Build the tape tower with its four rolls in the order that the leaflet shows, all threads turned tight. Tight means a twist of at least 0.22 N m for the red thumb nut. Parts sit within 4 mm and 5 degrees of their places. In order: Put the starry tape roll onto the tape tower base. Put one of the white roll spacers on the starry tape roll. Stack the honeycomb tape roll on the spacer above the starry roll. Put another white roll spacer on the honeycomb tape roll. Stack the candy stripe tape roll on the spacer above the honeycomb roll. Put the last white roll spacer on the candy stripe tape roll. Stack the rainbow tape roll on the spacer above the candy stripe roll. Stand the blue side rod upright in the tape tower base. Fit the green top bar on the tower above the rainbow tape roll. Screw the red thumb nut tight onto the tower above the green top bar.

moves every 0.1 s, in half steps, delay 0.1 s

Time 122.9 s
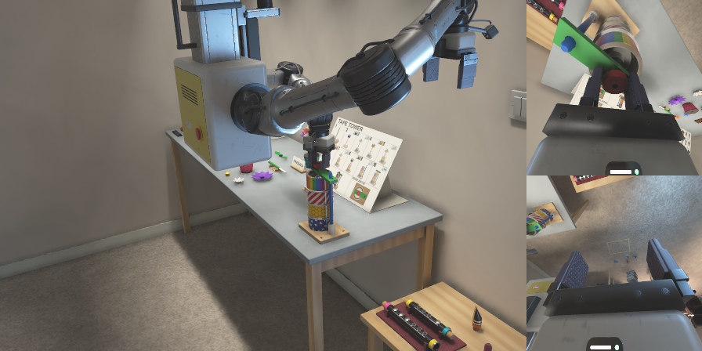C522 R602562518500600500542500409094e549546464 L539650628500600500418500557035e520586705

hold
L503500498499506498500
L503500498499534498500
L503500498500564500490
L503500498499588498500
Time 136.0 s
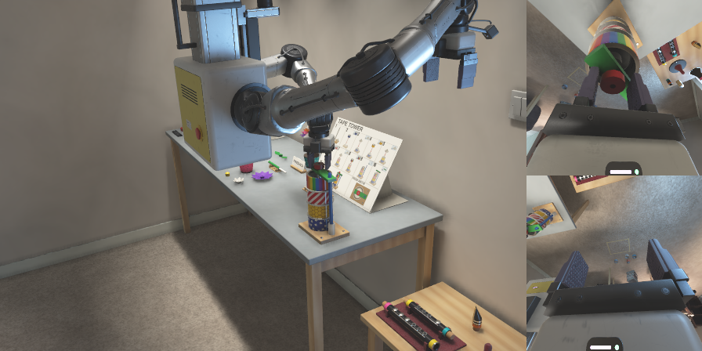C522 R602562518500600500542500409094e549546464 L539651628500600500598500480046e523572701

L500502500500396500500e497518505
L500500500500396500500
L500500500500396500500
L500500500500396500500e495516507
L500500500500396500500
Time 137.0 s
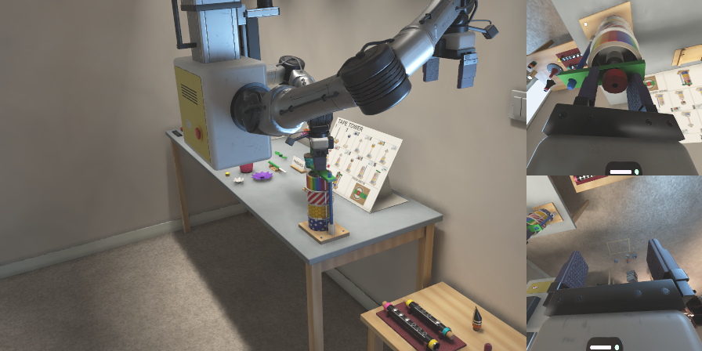C522 R602562518500600500542500409094e549546464 L540650628500600500481500598046e521583704

L500502500500398500500e495518504
L500500500499418498500
L500498500499442498500
L500500500500468500500
hold
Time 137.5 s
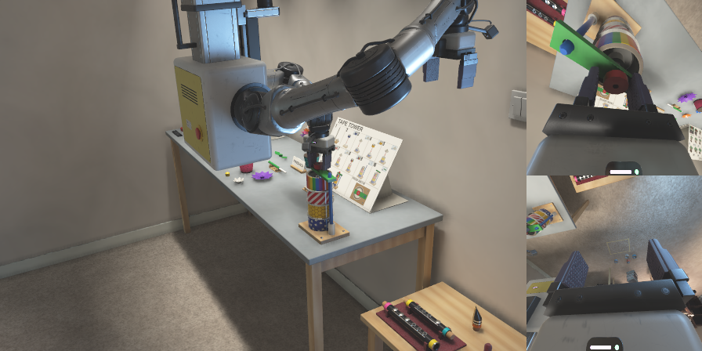C522 R602562518500600500542500409094e549546464 L539651628500600500419500559046e519587705

hold
L500500500500500500481
hold
hold
hold
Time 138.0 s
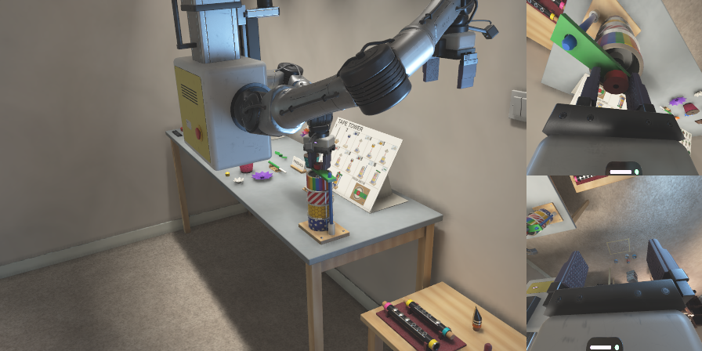C522 R602562518500600500542500409094e549546464 L539651628500600500418500557035e519587705

hold
hold
L503500498500506500500
L503500498500536500500
L503500498500568500500
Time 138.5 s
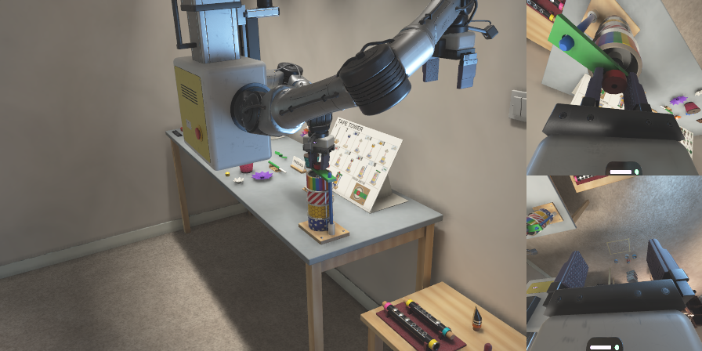C522 R602562518500600500542500409094e549546464 L539651628500600500424500566034e520586705

L503500498500592500500e508474497
L503500498500606500500
L502500499500610500500
L502500499500612500500
L502500499500612500500e508474491
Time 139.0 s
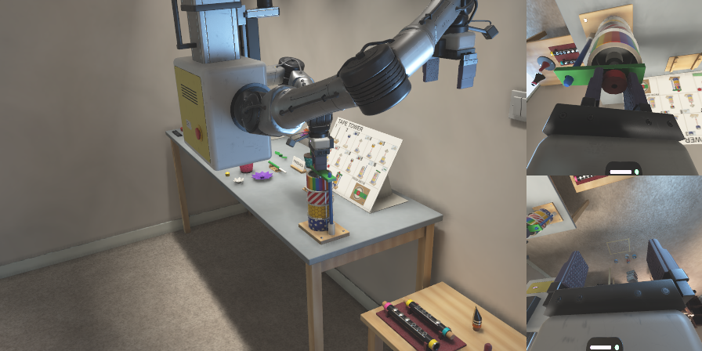C522 R602562518500600500542500409094e549546464 L539651628500600500510500600034e521581704

L502500499500610500500
L502500499500610500500
L503500500500610500500
L503500500500610500500e505478493
L503500500500610500500
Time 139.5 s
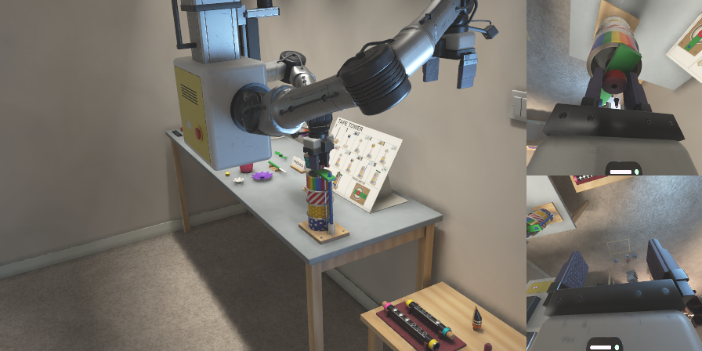C522 R602562518500600500542500409094e549546464 L539651628500600500590500543034e523575702

L503500500500612500500
L503500500500610500500e505478491
L504500502500610500500
L504500502500610500500
L504500502500610500500
